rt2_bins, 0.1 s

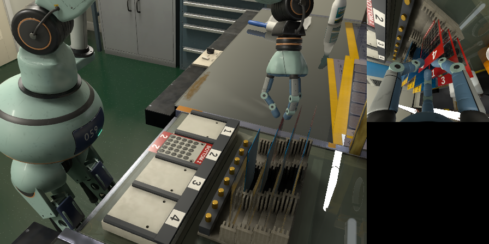R 587 80 966, 14 -38 -91, 99 0 15, 18, tips 0 -17 146, 14 8 146, -15 9 146. Base. Camera 613 -677 1428, -29 77 -57, 93 36 1

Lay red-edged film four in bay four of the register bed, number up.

0 128 128 126 128 128 128 237 128 129 128 127 128 128 128 128 128 128 128 128
